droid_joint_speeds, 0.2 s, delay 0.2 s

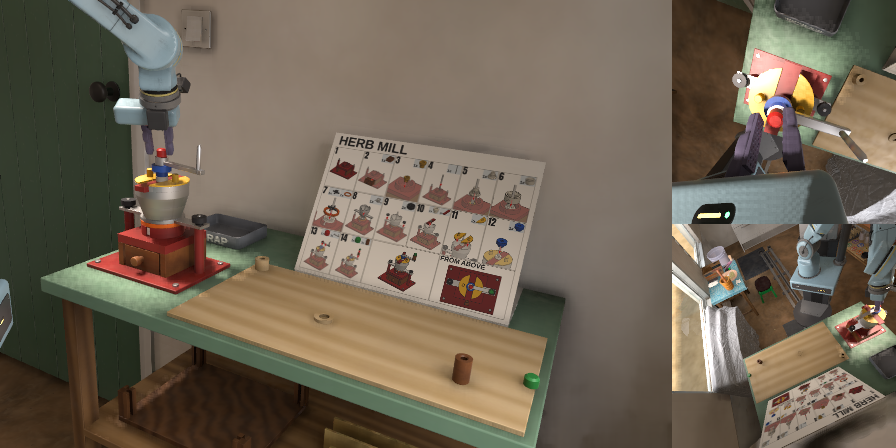R joints -80 34 -47 104 40 53 93, 406 422 236, 8 34 -94, 98 -21 1, 24. Torso joints 480. Base. Camera 410 -625 429, 29 91 -30, 96 -28 7

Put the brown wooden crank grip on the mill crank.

[0.01, -0.14, -0.23, -0.14, -0.35, 0.35, 0.13, 0.67, -0.002, 0.000, 0.000, 0.00]
